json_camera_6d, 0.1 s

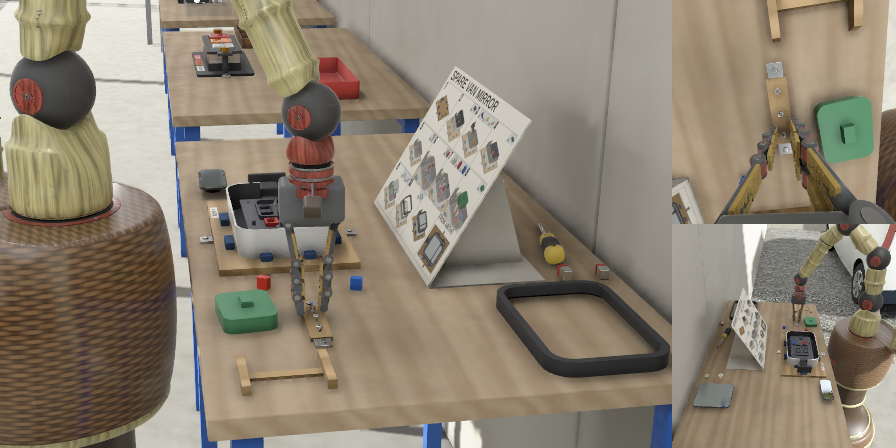R -36 107 1583, 0 94 33, -100 2 -8, 20. Base. Camera 658, 1 -94 -33
{"arm": {"position": [-0.036, 0.107, 1.583], "rotation": [0.086, 0.328, -0.941, -0.996, 0.025, -0.082], "gripper": 0.020}, "base": [0.000, 0.000, 0.000]}

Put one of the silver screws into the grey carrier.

{"arm": {"position": [-0.035, 0.107, 1.583], "rotation": [0.086, 0.328, -0.941, -0.996, 0.023, -0.083], "gripper": 0.007}, "base": [0.000, 0.000, 0.000]}
